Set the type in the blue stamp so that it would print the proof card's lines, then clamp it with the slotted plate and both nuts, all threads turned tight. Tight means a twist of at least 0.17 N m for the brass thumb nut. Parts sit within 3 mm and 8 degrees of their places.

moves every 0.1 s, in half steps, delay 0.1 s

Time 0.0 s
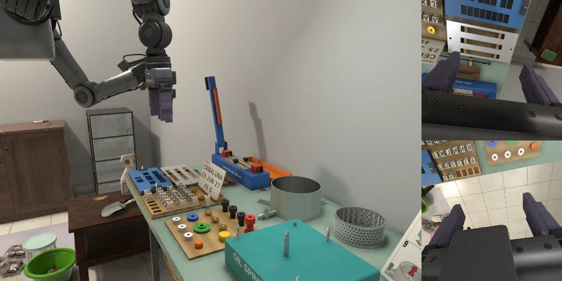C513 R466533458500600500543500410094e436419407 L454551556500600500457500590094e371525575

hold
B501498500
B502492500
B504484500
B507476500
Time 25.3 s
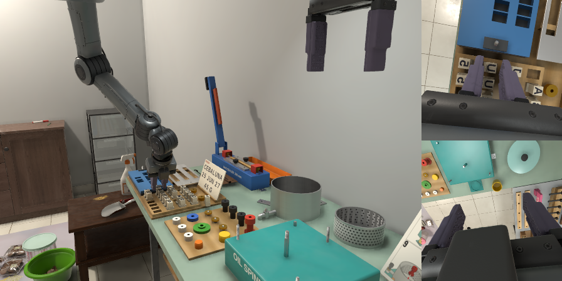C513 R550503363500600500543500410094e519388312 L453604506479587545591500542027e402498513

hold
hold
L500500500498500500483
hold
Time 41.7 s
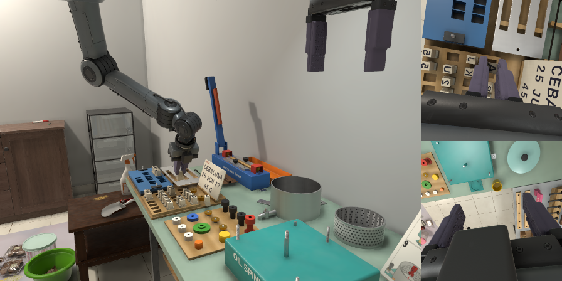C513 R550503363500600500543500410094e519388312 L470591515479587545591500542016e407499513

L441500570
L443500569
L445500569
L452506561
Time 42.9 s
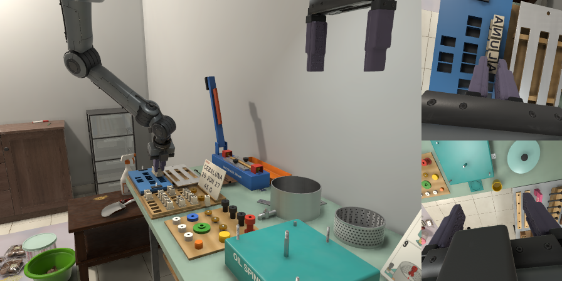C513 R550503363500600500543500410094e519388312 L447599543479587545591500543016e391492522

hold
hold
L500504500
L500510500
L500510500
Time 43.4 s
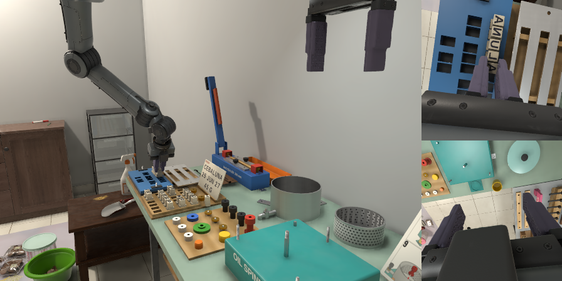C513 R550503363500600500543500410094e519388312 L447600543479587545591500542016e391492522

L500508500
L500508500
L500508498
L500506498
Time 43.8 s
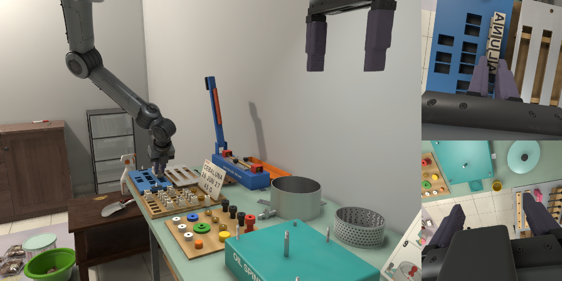C513 R550503363500600500543500410094e519388312 L447602543479587545591500542016e392492522

L500504500500500500511
hold
hold
hold
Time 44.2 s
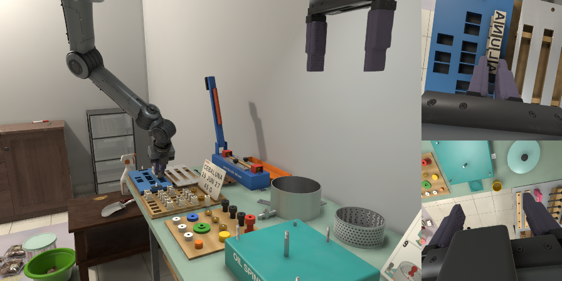C513 R550503363500600500543500410094e519388312 L447602543479587545591500542016e393492522

hold
hold
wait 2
L500484500
L502470498
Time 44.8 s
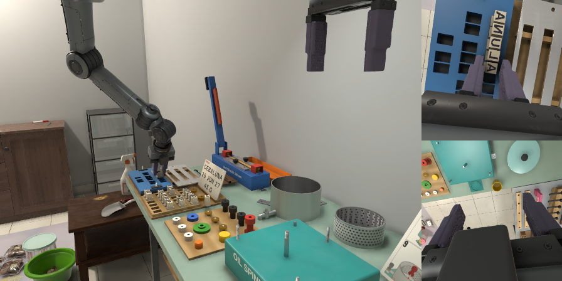C513 R550503363500600500543500410094e519388312 L447602543479587545591500542027e393492522

L506470491
L516478478
L534484458
L549490441
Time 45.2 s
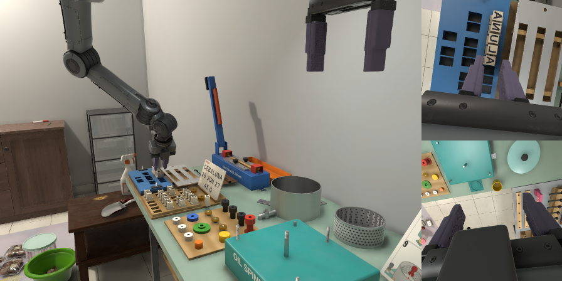C513 R550503363500600500543500410094e519388312 L450596539479587545591500542027e390492522

L553496432
L553500432
L553500432
L553500432
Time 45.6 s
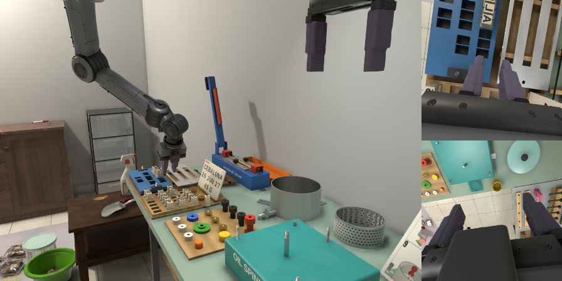C513 R550503363500600500543500410094e519388312 L461595525479587545591500542027e399496518

L551500432
L549502434
L545514441
L539526451
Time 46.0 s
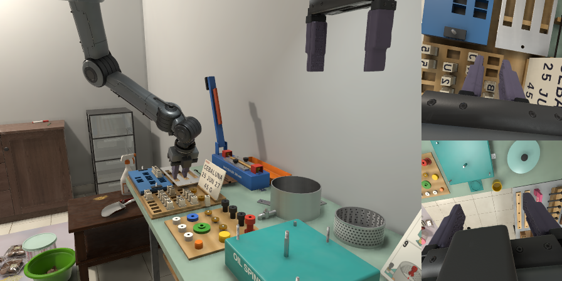C513 R550503363500600500543500410094e519388313 L472596510479587545591500542027e410500511

L524526466
L513520483
L503512495
hold
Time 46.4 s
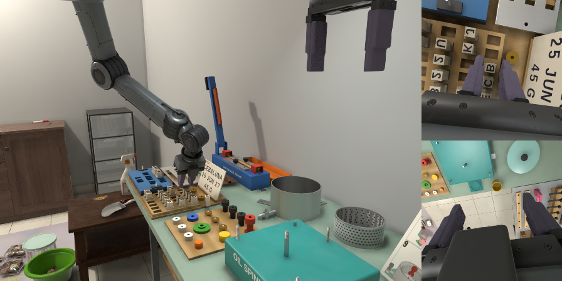C513 R550503363500600500543500410094e519388312 L477601504479587545591500543027e419501505

hold
hold
hold
hold
L500512500
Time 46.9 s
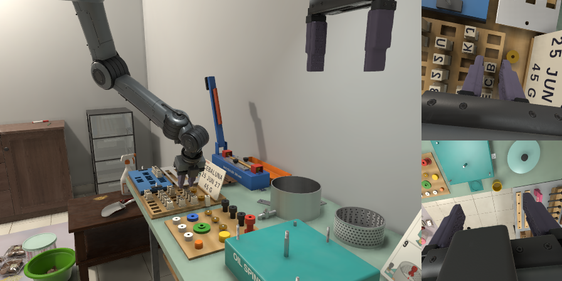C513 R550503363500600500543500410094e519388312 L477601504479587545591500542027e419501505

L500522500
L502520500
L500514500
L500508500
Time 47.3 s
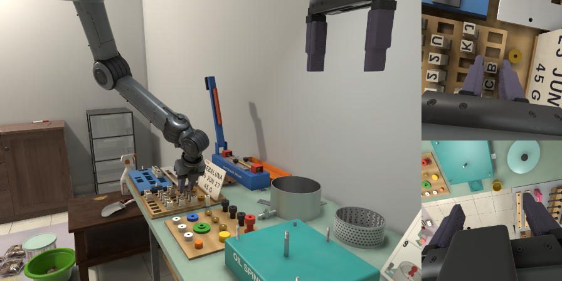C513 R550503363500600500543500410094e519388312 L477605504479587545591500542027e421502504

hold
hold
L500500502500498500483
hold
L500500500
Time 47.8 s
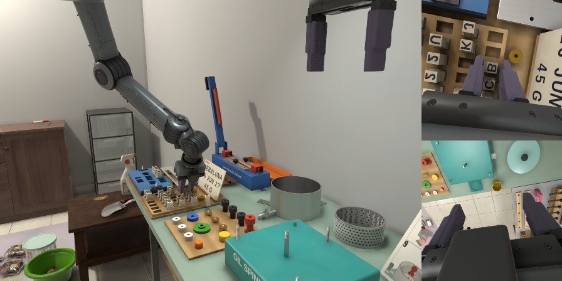C513 R550503363500600500543500410094e519388312 L477605504479587545590500543027e422502503

hold
hold
hold
L500498500
L500488500
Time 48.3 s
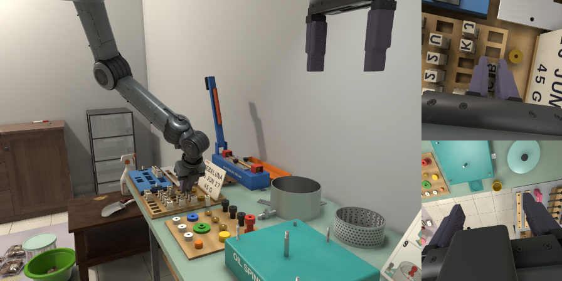C513 R550503363500600500543500410094e519388312 L477605504478587545590500543016e422502503

L500476500
L500462500
L498452502
L490452512
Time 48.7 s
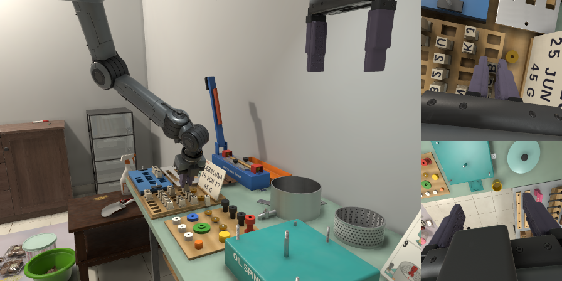C513 R550503363500600500543500410094e519388312 L477599504479587545590500543016e419501505

L481458525
L462474545
L448490564
L440498574
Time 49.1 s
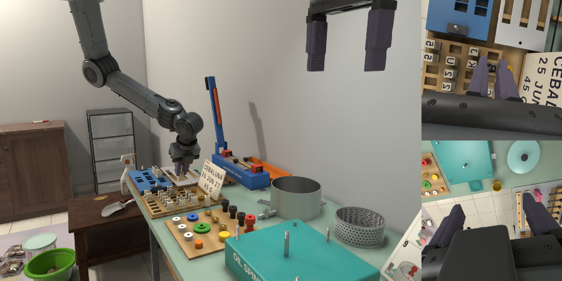C513 R550503363500600500543500410094e519388312 L471591511478587545590500543016e410500511

L442500574
L442500574
L442500572
L448506564e456482513
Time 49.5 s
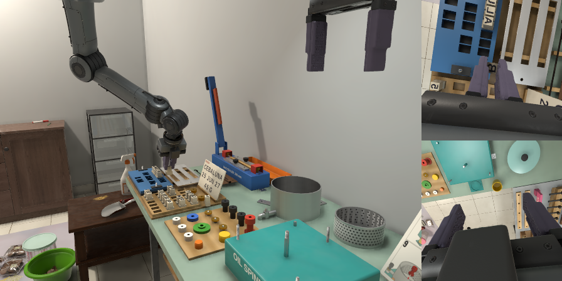C513 R550503363500600500543500410094e519388312 L458591528478587545590500543016e397495518

L458512552
L471524535
L483530524
L494530509
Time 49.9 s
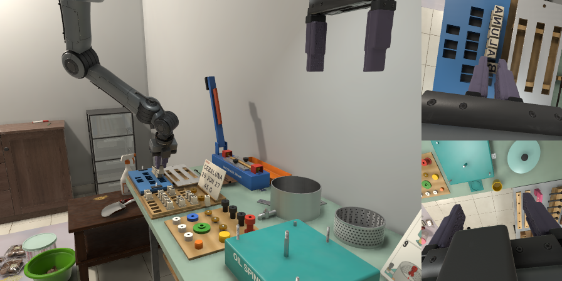C513 R550503363500600500543500410094e519388312 L450595538478587545590500543016e390492520

L498522502
L498512500
L498504500
hold
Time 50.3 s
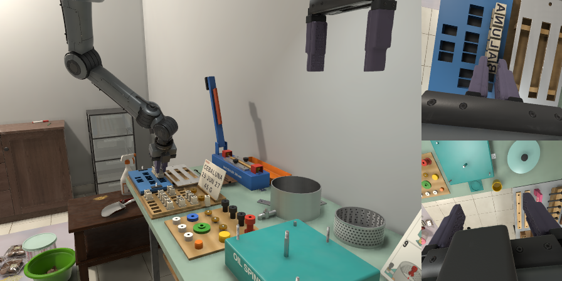C513 R550503363500600500543500410094e519388312 L449599539478587545590500543016e392493520

hold
L500502500
L500506500
L500510500500502500500
L500510500
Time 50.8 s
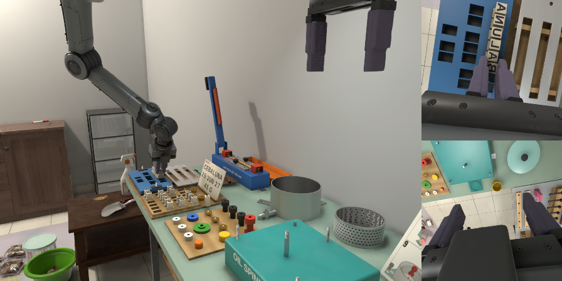C513 R550503363500600500543500410094e519388312 L449600539478587545590500543016e393493520

L500508500
L502508500
L502506500
L500504500
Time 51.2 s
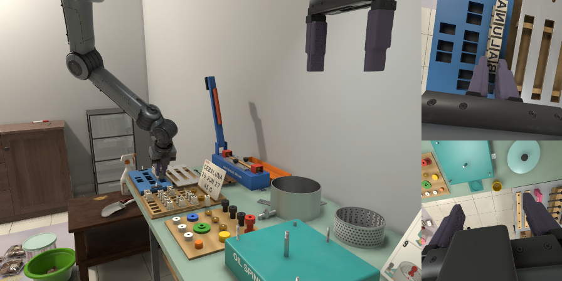C513 R550503363500600500543500410094e519388312 L449602539479587545591500542016e394493520

L500502500500500500511
hold
hold
hold
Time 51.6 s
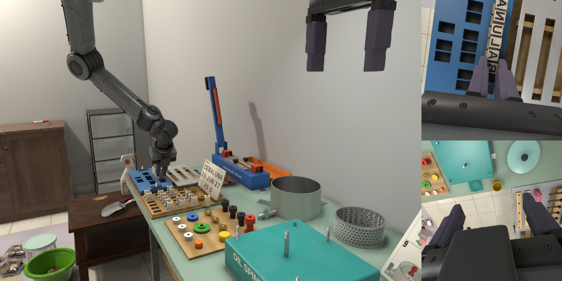C513 R550503363500600500543500410094e519388312 L449602539479587545591500542017e394494520

hold
hold
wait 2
L500486500
L500470498
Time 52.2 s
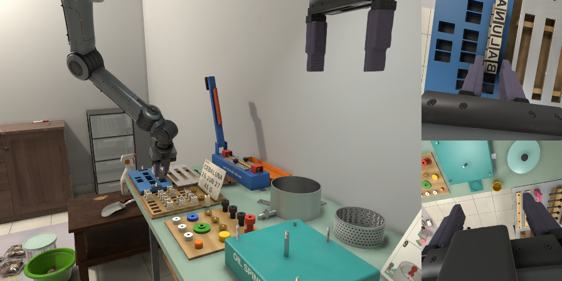C513 R550503363500600500543500410094e519388312 L449602539479587545591500542027e394494520

L508470488
L519476474
L538484447
L552492428
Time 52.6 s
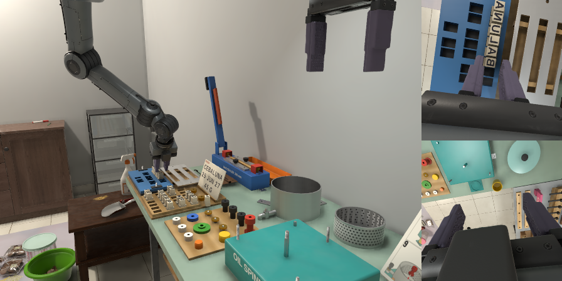C513 R550503363500600500543500410094e519388312 L451596536479587545591500542027e392493520

L560496418
L560498418
L559500420
L559502420
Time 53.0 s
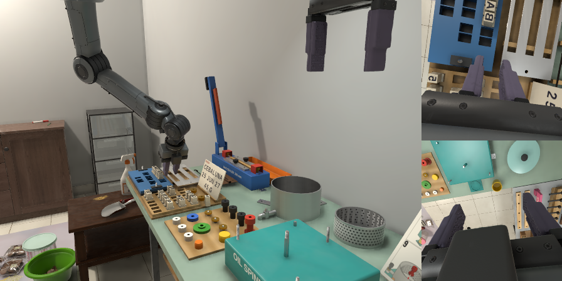C513 R550503363500600500543500410094e519388312 L463595519479587545591500542027e402497515

L558500418
L557502421
L551514430
L541526442
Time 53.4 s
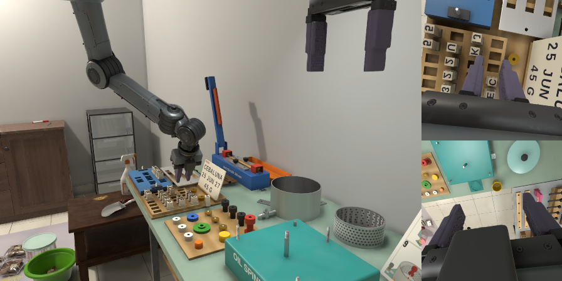C513 R550503363500600500543500410094e519388313 L476595501479587545591500542027e416501506

L527526462
L512520481
L503512495
hold
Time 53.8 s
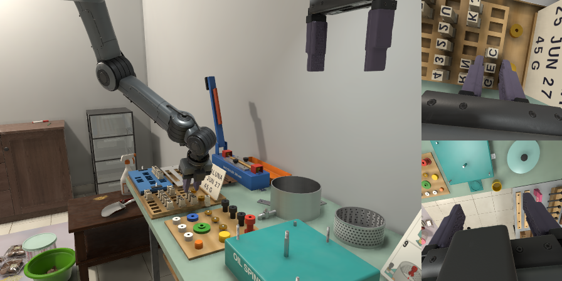C513 R550503363500600500543500410094e519388313 L483600492479587545591500542027e426502498

hold
hold
L500512500
L500522500
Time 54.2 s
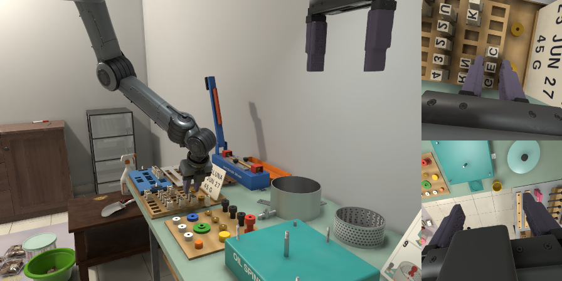C513 R550503363500600500543500410094e519388312 L483601492479587545591500542027e426502498

L502520498
L500514500
L500508502
hold
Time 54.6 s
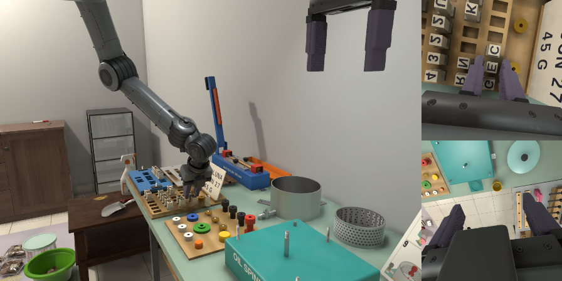C513 R550503363500600500543500410094e519388312 L483605492479587545591500542027e428502496

hold
L500500498500500500483
hold
L500500500
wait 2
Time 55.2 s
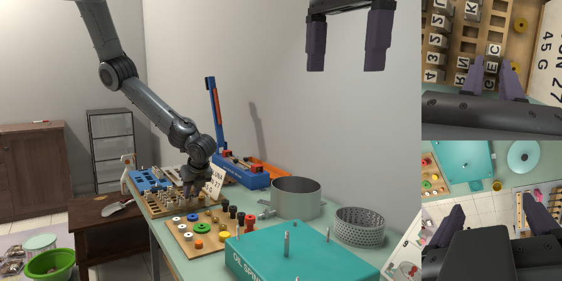C513 R550503363500600500543500410094e519388312 L483605492479587545591500542022e429502496

hold
L500498500
L500488500
L500476500
L498462500
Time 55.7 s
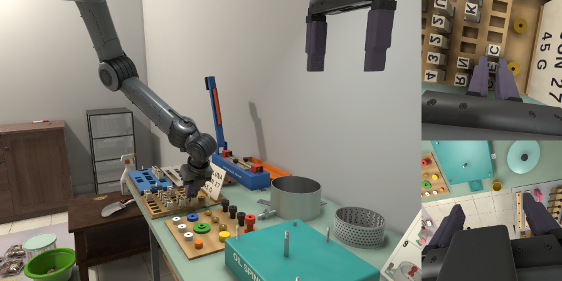C513 R550503363500600500543500410094e519388312 L483604492479587545591500542016e428502496

L498452502
L492452512
L481460525
L465474546
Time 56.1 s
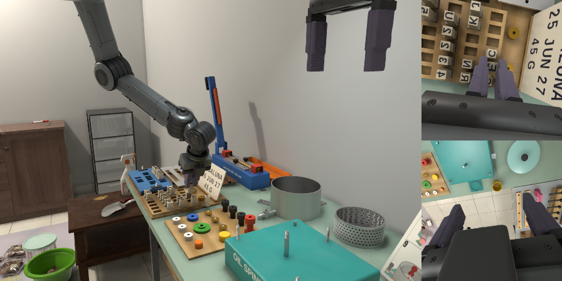C513 R550503363500600500543500410094e519388312 L482595493479587545591500542016e422502501

L452488563
L446496573
L446500573
L447502570
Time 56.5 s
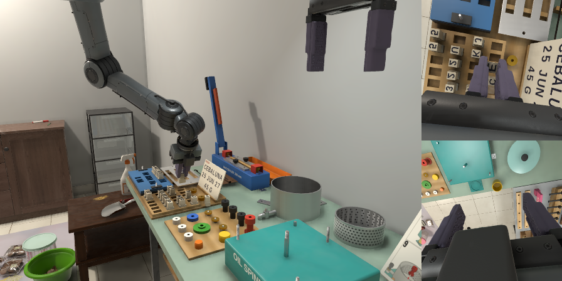C513 R550503363500600500543500410094e519388312 L473591505479587545591500542016e410500510

L448500572
L446500573
L447502570
L454506561
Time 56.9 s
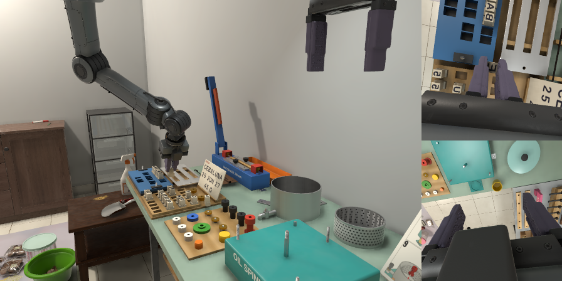C513 R550503363500600500543500410094e519388312 L459591523479587545591500542016e395495518

L462512551
L473522536e486496501
L484530522
L491530508
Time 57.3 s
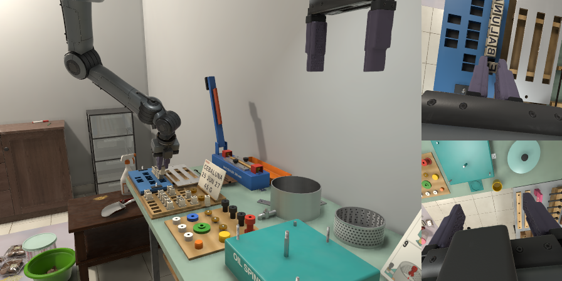C513 R550503363500600500543500410094e519388312 L452594533479587545591500542016e392493520

L499522504
L500512502
hold
L500500500
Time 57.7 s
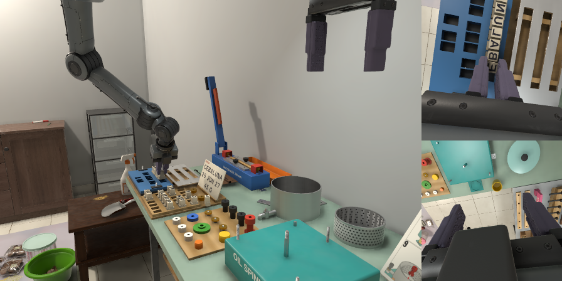C513 R550503363500600500543500410094e519388312 L451599534479587545591500542016e393494519

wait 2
L500504500
L500508500
L500510500
L500510500
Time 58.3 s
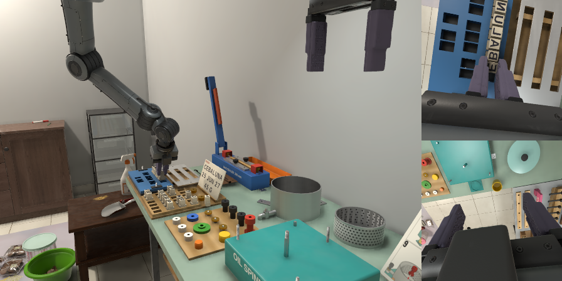C513 R550503363500600500543500410094e519388312 L451600534479587545591500542016e394494519

L500508500
L500506498
L500504498
L500504500500500500511
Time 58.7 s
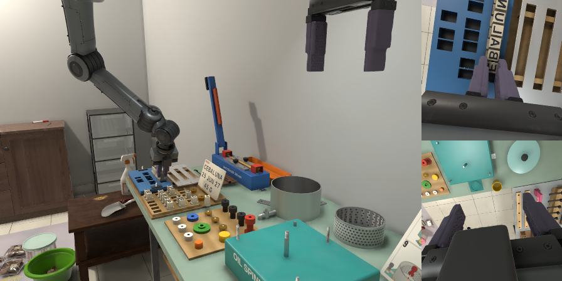C513 R550503363500600500543500410094e519388312 L451602534479587545591500542016e395495518

hold
hold
hold
hold
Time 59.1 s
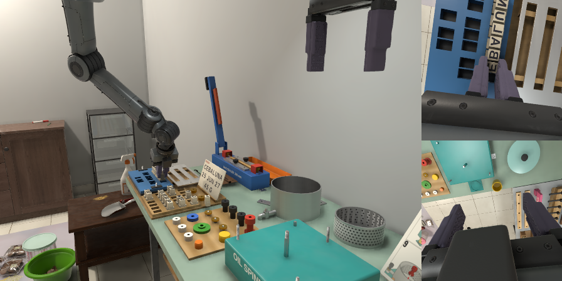C513 R550503363500600500543500410094e519388312 L451602534479587545591500542017e395495518

hold
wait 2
L500486500
L502470498
L508470490
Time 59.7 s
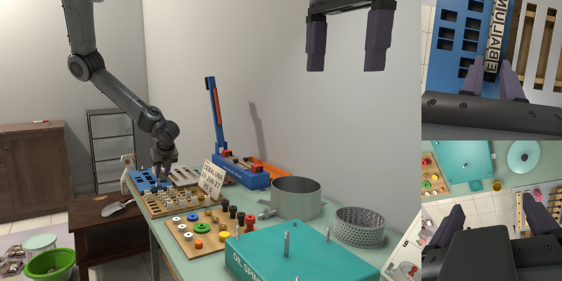C513 R550503363500600500543500410094e519388312 L451601534479587545591500542027e395494519

L521476475
L540484449
L556492429
L563498421
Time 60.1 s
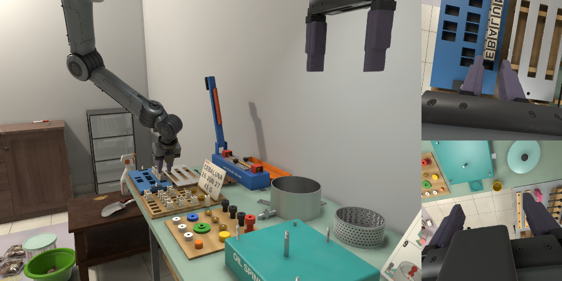C513 R550503363500600500543500410094e519388312 L457595526479587545591500542027e398496517

L563498421
L562500424
L562502424
L555514431
